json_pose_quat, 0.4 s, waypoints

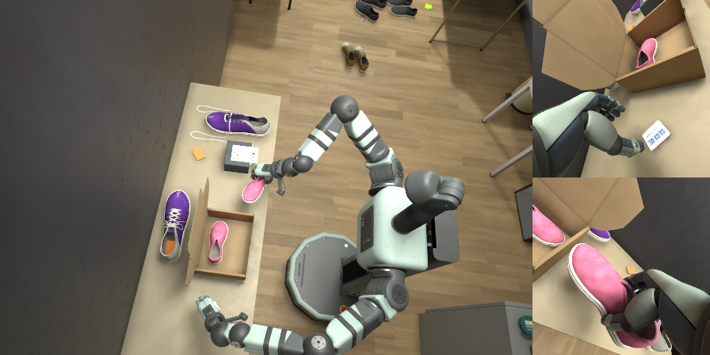R 517 -181 1064, -1 0 -100, 97 -23 -1, 43, tips 12 11 104, 17 69 106, 3 64 105, -10 61 102. L 624 317 1016, 0 0 -100, -70 71 0, 56, tips 13 -5 105, 17 -73 105, 3 -74 105, -11 -74 102. Base. Camera 539 381 2364, -3 -40 -91, -99 -13 9
{"right": {"position": [0.517, -0.181, 1.064], "rotation": [0.004, -0.784, -0.621, 0.006], "gripper": 0.043, "thumb": [0.012, 0.011, 0.104], "index": [0.017, 0.069, 0.106], "middle": [0.003, 0.064, 0.105], "ring": [-0.010, 0.061, 0.102]}, "left": {"position": [0.624, 0.317, 1.016], "rotation": [0.000, 0.380, -0.925, 0.000], "gripper": 0.056, "thumb": [0.013, -0.005, 0.105], "index": [0.017, -0.073, 0.105], "middle": [0.003, -0.074, 0.105], "ring": [-0.011, -0.074, 0.102]}, "base": [0.000, 0.000, 0.000]}

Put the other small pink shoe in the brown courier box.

{"right": {"position": [0.553, -0.038, 1.051], "rotation": [0.004, -0.678, -0.735, 0.002], "gripper": 0.028, "thumb": [0.014, 0.031, 0.101], "index": [0.017, 0.057, 0.104], "middle": [0.003, 0.056, 0.103]}, "left": {"position": [0.626, 0.319, 0.953], "rotation": [-0.003, 0.378, -0.926, -0.002]}}
